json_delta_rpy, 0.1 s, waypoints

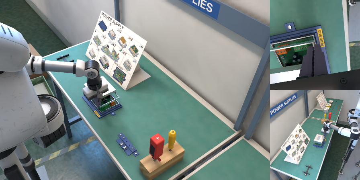R 516 230 81, 4 0 -100, -99 -10 -4, 1. Base. Camera 211 -682 1094, 35 62 -70, 87 -49 0

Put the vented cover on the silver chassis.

{"arm": {"position": {"x": 0.4, "y": 0.4, "z": -2.6}, "rotation": {"roll": 0.2, "pitch": 0.0, "yaw": 0.1}, "grip": 0.00}, "base": {"forward": -0.3, "left": -0.4, "turn_left": 0.0}}
